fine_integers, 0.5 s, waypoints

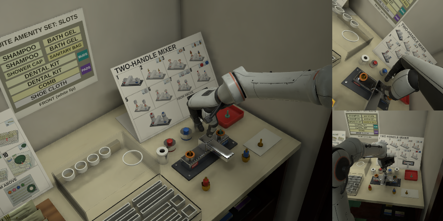R 620 -51 124, 0 -13 -99, 100 2 -1, 4, tips 22 48 177, 23 85 178, 9 62 106, -14 57 94, -30 55 84. Base. Camera -11 595 964, 61 -47 -64, -64 -76 -6
61961,-5100,12449,21406,21754,-1422,395,2160,4806,17687,2264,8503,17829,868,6160,10554,-1381,5690,9391,-3049,5521,8408,0,0,0

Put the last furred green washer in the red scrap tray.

62053,-13886,12387,22032,22424,-46,374,2148,4826,17684,2249,8530,17816,836,6166,10497,-1387,5682,9394,-3028,5599,8385,1,6,0
